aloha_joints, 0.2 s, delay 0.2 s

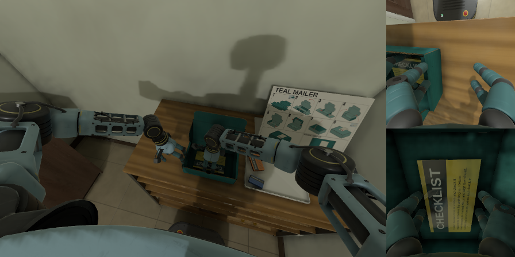R joints 65 7 -101 70 70 -69 69, 445 8 878, 0 0 -100, 100 -1 0, 98, tips 19 -57 131, 19 57 131, -19 56 132, -19 -57 131. L joints 74 55 -109 107 82 -49 -39, 406 174 926, 0 -28 -96, 1 96 -28, 80, tips 19 48 131, 19 -48 131, -19 -48 131, -19 48 131. Torso joints 853. Base. Camera 125 18 1546, 59 14 -79, 23 -97 0
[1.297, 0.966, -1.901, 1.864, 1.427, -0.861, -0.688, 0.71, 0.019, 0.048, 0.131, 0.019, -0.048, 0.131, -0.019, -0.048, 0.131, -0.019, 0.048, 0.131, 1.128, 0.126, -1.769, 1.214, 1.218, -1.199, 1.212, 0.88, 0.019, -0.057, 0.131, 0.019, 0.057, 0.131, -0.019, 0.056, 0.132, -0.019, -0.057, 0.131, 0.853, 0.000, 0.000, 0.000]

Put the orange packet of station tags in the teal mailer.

[1.296, 0.953, -1.908, 1.857, 1.409, -0.870, -0.669, 0.58, 0.019, 0.048, 0.131, 0.019, -0.043, 0.132, -0.019, -0.043, 0.132, -0.019, 0.048, 0.131, 1.199, 0.182, -1.726, 1.349, 1.247, -1.286, 1.254, 0.82, 0.019, -0.052, 0.131, 0.019, 0.052, 0.131, -0.019, 0.052, 0.132, -0.019, -0.052, 0.131, 0.853, 0.000, 0.000, 0.000]
